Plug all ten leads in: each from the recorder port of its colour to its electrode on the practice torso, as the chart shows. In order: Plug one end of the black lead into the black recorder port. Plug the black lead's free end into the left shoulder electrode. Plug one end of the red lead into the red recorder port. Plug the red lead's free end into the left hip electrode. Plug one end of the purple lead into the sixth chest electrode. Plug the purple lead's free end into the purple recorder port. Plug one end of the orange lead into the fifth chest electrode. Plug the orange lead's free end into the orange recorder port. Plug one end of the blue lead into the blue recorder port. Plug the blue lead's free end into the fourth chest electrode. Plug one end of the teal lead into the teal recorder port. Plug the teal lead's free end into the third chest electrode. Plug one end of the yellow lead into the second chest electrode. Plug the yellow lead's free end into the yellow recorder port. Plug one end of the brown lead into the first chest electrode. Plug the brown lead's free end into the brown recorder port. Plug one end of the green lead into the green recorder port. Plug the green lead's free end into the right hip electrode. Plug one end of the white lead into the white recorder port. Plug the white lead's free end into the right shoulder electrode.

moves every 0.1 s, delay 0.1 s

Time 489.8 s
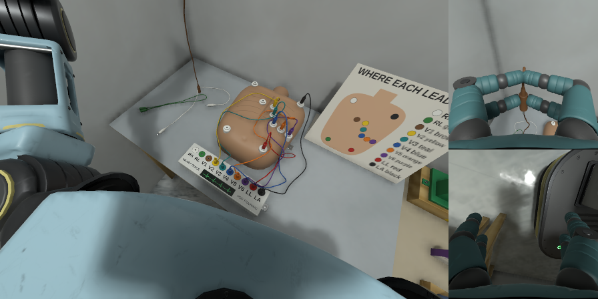C563 R560732183498600496404500528112t519434631i519566631m481566631r481434631e551602174 L471471366524517596597500476000t519505608i519494608m481490607r481511607e425530318 E520562

hold
hold
hold
hold
hold
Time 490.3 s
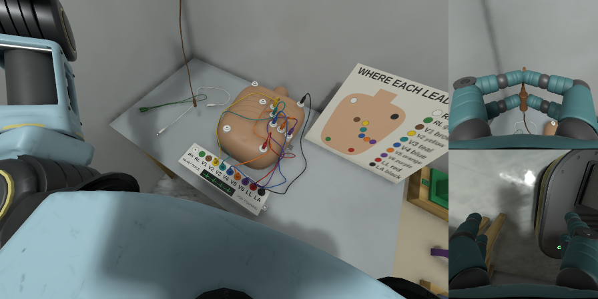C563 R560732183498600496404500528112t519434631i519566631m481566631r481434631e551602174 L471471366524517596597500476000t519505608i519494608m481490607r481511607e425530318 E520562

hold
hold
hold
hold
hold
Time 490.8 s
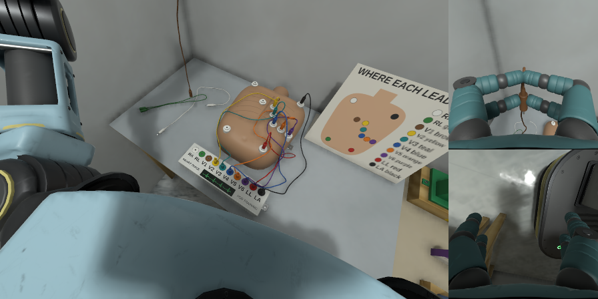C563 R560732183498600496404500528112t519434631i519566631m481566631r481434631e551602174 L471471366524517596597500476000t519505608i519494608m481490607r481511607e425530318 E520562

hold
hold
hold
hold
hold
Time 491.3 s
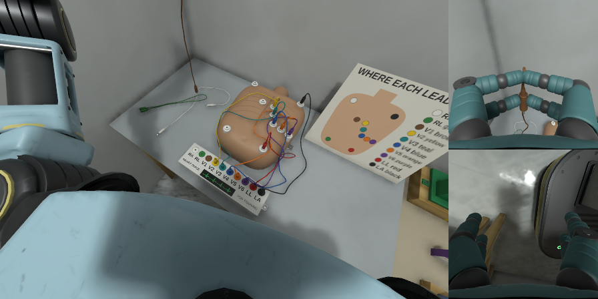C563 R560732183498600496404500528112t519434631i519566631m481566631r481434631e551602174 L471471366524517596597500476000t519505608i519494608m481490607r481511607e425530318 E520562

hold
hold
hold
hold
hold
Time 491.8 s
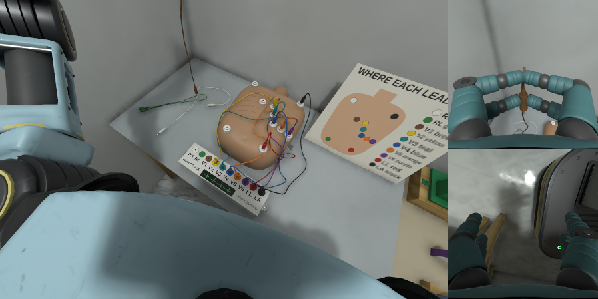C563 R560732183498600496404500528112t519434631i519566631m481566631r481434631e551602174 L471471366524517596597500476000t519505608i519494608m481490607r481511607e425530318 E520562

hold
hold
hold
hold
hold
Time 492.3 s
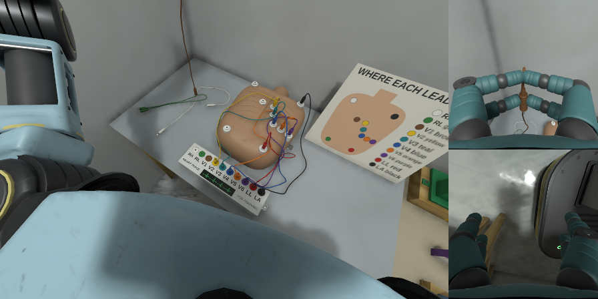C563 R560732183498600496404500528112t519434631i519566631m481566631r481434631e551602174 L471471366524517596597500476000t519505608i519494608m481490607r481511607e425530318 E520562

hold
hold
hold
hold
hold
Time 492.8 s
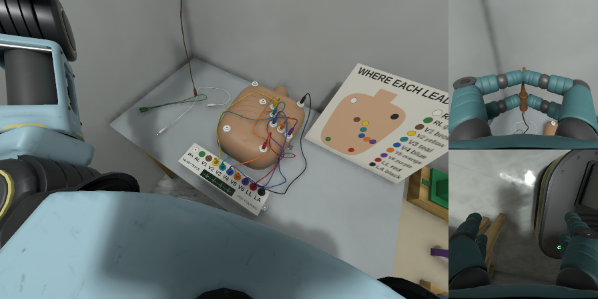C563 R560732183498600496404500528112t519434631i519566631m481566631r481434631e551602174 L471471366524517596597500476000t519505608i519494608m481490607r481511607e425530318 E520562

hold
hold
hold
hold
hold
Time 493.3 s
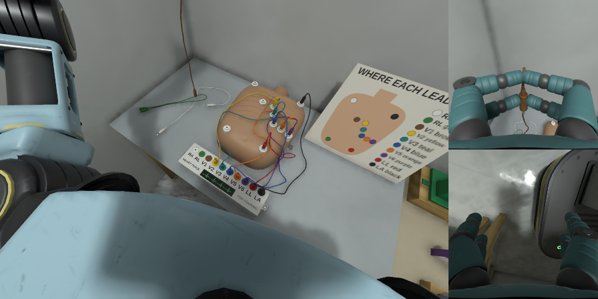C563 R560732183498600496404500528112t519434631i519566631m481566631r481434631e551602174 L471471366524517596597500476000t519505608i519494608m481490607r481511607e425530318 E520562

hold
hold
hold
hold
hold
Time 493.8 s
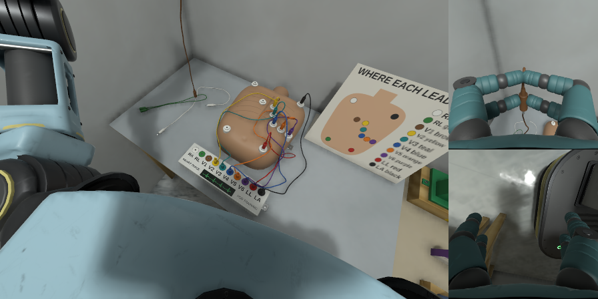C563 R560732183498600496404500528112t519434631i519566631m481566631r481434631e551602174 L471471366524517596597500476000t519505608i519494608m481490607r481511607e425530318 E520562

hold
hold
hold
hold
hold
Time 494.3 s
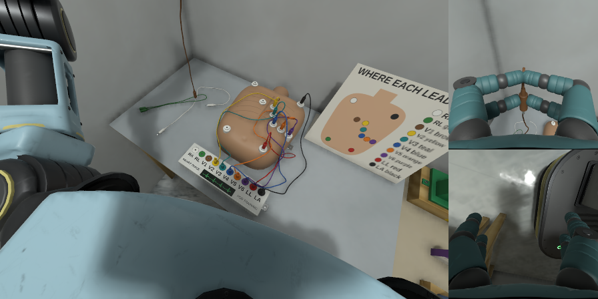C563 R560732183498600496404500528112t519434631i519566631m481566631r481434631e551602174 L471471366524517596597500476000t519505608i519494608m481490607r481511607e425530318 E520562

hold
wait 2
L500508498
L500519496
L500536494
L500551492
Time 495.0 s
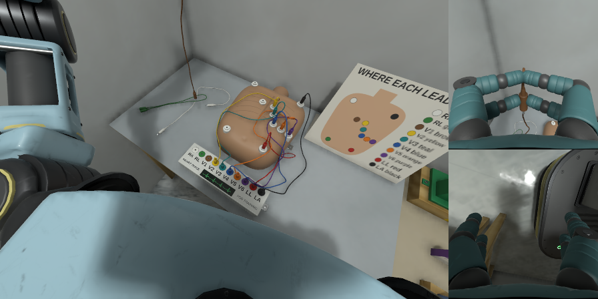C563 R560732183498600496404500528112t519434631i519566631m481566631r481434631e551602174 L471473365524517596597500476000t519505608i519494608m481490607r481511607e424532319 E520562

L501564491499501500500e470546493
L504572491497503501500e466548486
L510576493493507502500e469543484
L517577496489511504500
L525576500485516506500
